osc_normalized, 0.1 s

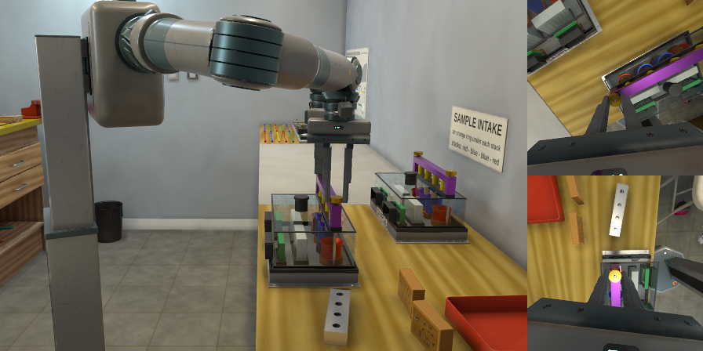R 405 -486 198, 0 0 -100, -84 55 0, 27. L 521 -218 197, 0 0 -100, -69 -73 0, 27. Base. Camera -164 -1388 483, 39 89 -22, 92 -40 0

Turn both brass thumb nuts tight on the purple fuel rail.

[0.000, 0.000, 0.000, 0.000, 0.000, 0.000, 1.00, 0.000, 0.000, 0.000, 0.000, 0.001, -0.058, 1.00, 0.000, 0.000, 0.000]
